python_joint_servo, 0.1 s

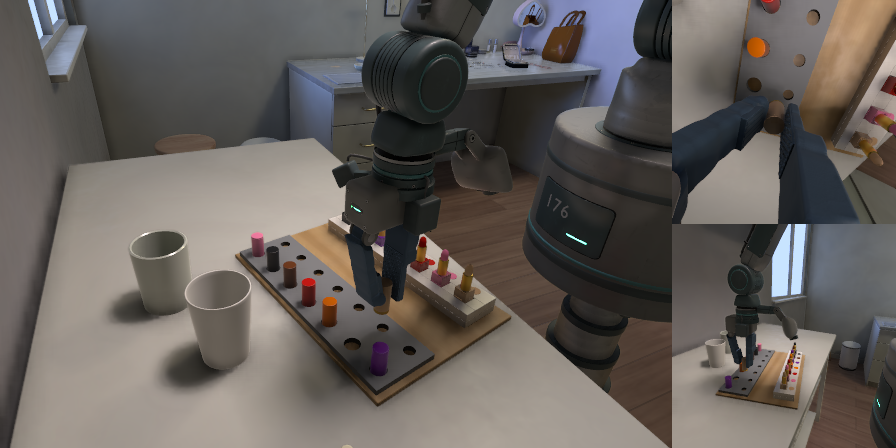R joints -11 43 108 1 29 -96, 551 103 86, 1 1 -100, -96 -29 -1, 18. Torso joints 248. Base. Camera 765 482 419, -31 -81 -50, -94 34 3
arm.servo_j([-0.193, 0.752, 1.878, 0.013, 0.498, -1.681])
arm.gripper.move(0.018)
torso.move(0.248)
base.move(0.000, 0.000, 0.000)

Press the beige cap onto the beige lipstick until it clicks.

arm.servo_j([-0.201, 0.649, 2.050, 0.016, 0.435, -1.676])
arm.gripper.move(0.000)
